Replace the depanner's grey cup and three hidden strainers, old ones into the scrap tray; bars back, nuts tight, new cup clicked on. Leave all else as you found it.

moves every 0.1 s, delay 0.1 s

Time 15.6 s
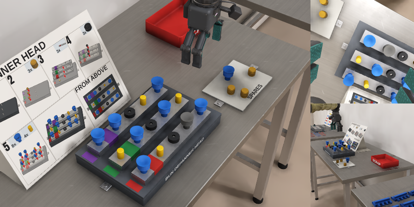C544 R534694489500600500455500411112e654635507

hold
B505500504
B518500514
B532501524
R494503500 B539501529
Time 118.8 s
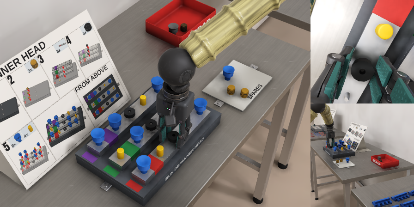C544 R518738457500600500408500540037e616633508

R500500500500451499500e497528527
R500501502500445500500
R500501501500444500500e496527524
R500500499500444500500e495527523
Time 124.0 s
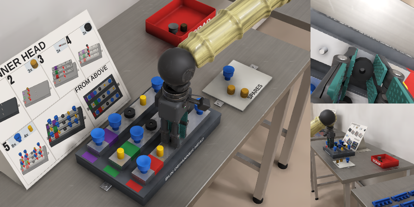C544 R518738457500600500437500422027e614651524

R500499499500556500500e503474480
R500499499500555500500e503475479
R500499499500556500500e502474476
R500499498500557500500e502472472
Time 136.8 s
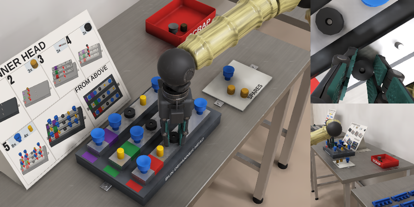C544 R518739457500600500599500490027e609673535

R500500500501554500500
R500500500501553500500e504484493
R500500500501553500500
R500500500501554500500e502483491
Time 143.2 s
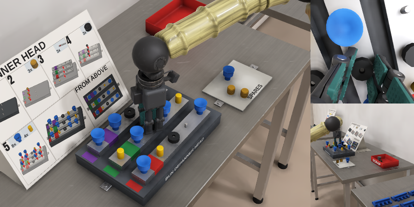C544 R502739468500600500561500421027e605668531

R500500501500448500500e498515507
R500500501500448500500
R500500501500448500500e497515506
R500500501500448500500
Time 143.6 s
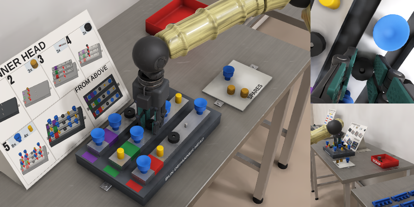C544 R502738468500600500597500477027e604674534

R500500501500449500500e497514505
R500500501500449500500
R500500501500448500500e496514504
R500500501501448500500
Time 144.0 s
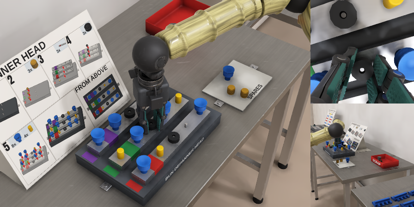C544 R502738468500600500585500552027e603680536

R500500501501448500500e497513504
R500500501500448500500
R500500501500448499500e497511503
R500500501501454500500
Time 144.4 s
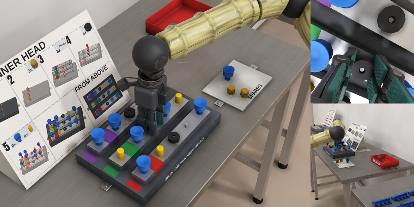C544 R502738468500600500516500599027e602685538

R500500501501472500500
hold
hold
R500500501501500500510
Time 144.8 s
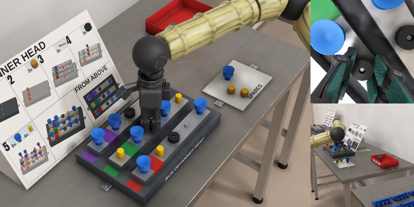C544 R502738468500600500499500600027e601686538

hold
hold
hold
R500499499500501500500
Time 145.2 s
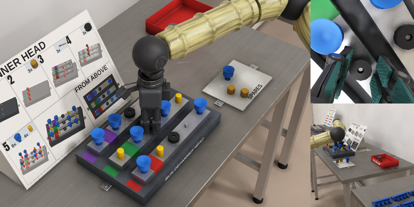C544 R502738469500600500499500600038e601686538

R500500499500514500500e500500500
R500500499500534500500
R500500499500548500500e501491497
R500499499500551500500
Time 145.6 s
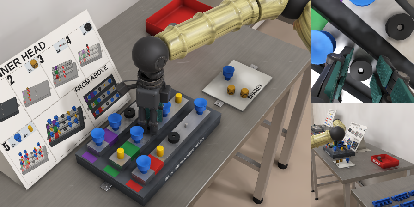C544 R502739469500600500541500591038e602683537

R500499499500551500500e502490497
R500499500500552500500
R500500500500552500500e503489497
R500499499500552501500
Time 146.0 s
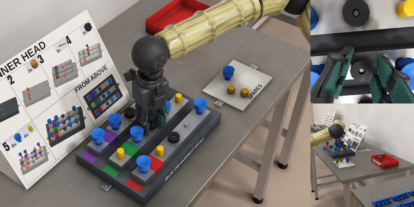C544 R502738469500600500593500536038e603679536

R500500499500552500500e503488496
R500499499500551500500
R500500499501551500500e502488495
R500499499501552500500
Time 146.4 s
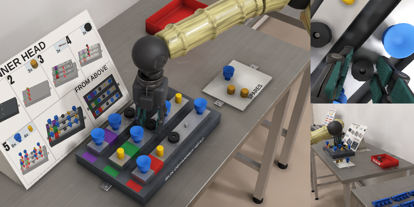C544 R502738469500600500592500460038e604673533

R500500499500552500500e503487494
R500499500500552500500
R500499500500553500500e503485493
R500499499500554501500
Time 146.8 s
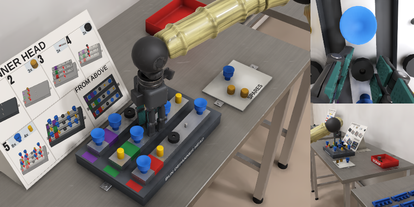C544 R502738469500600500527500404038e605666530

R500500499500554500500e503484492
R500499500500554500500
R500500500500554500500e502483490
R500499499500554500500
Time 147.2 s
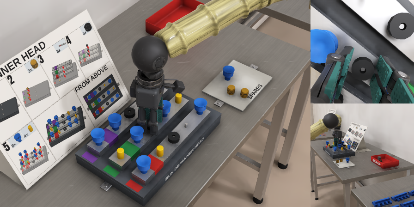C544 R502739469500600500457500410038e606659526

R500499499500554500500e502481488
R500499499500554500500e502481487
R500500499501553500500e502480485
R500500500501554500500
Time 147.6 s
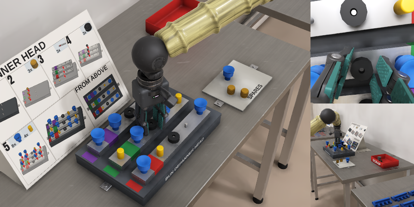C544 R502739469500600500405500468038e607650520

R500499499500555500500e502476481
R500498499500554501500e502477481
R500499500500535500500
R500500499500513500479
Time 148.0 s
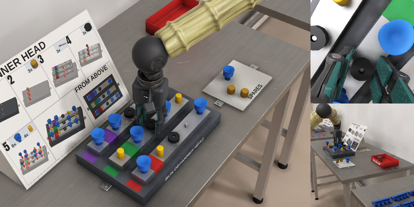C544 R502738468500600500407500538038e607641513

hold
R500500500500500500500
hold
R500499499500497500500
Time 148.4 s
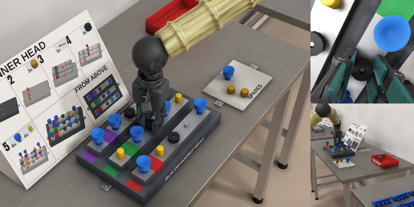C544 R502739469500600500408500540027e608641512

R500499500500479500500e500511510
R500499500500457500500
R500499500500446500500e499524521
R500499500500445500500
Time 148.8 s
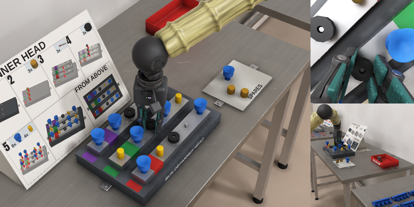C544 R503739468500600500401500488027e607647518

R499499500500445500500e498524518
R499499500500445500500
R499499500499446500500e497523515
R499499500500446500500e497523515
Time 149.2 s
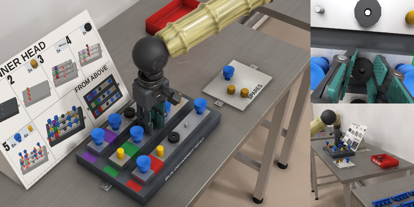C544 R503738468500600500440500420027e607657525

R500499500500445500500
R500499500500445500500e497519511
R500499500500446500500
R500499500500446500500e497518509
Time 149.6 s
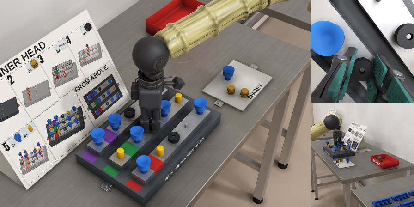C544 R503738468500600500527500404027e605665530

R500499500500446499500
R500499500500447499500e496516507
R500499500500448499500
R500499500500449500500e497515506
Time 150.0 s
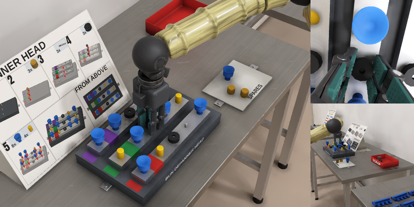C544 R502738468500600500583500444027e604671533

R500499500500449499500
R500499500500448499500e497514505
R500499500500448499500
R500499500500448499500e496513504
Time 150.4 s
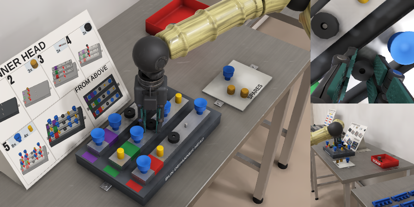C544 R502738468499600500596501527027e603677535

R500499500500448499500
R500500500500448499500e497512504
R500500500500448499500
R500500500501449499500e496511503
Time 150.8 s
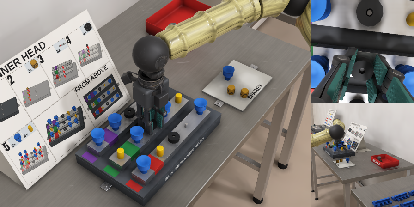C544 R502738468500600500558501582027e602683537

R500500500501449499500
R500500500501454499500e497509502
R500500500501474500500
R500500501501492500500
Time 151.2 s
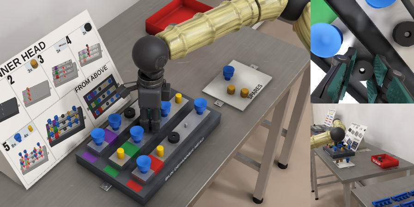C544 R502738468500600500500500600027e601687538

hold
hold
R500500500501500500510
hold
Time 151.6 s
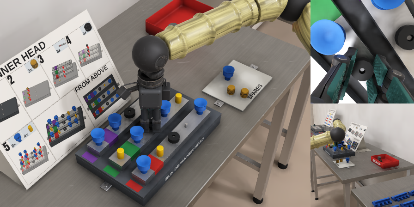C544 R502738468500600500499500600028e601687538

hold
hold
R500499499500507500500
R500499500500526500500e501495499
